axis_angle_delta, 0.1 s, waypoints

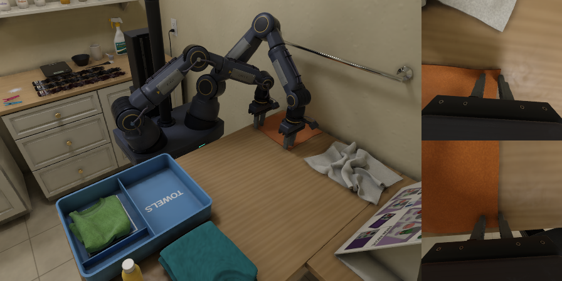R 253 339 15, 0 0 -100, -1 -100 0, 26. L 439 330 15, 0 0 -100, 0 -100 0, 26. Base. Camera 966 -480 733, -64 48 -61, 60 80 0

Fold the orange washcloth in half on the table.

right position: -0.1 0.0 -0.4; rotation: 0.05 0.36 -0.93 0.7; gripper: 2.2
left position: 0.0 0.0 -0.5; rotation: -0.56 0.32 -0.76 0.5; gripper: 2.0
base: 0.0 0.0 0.0
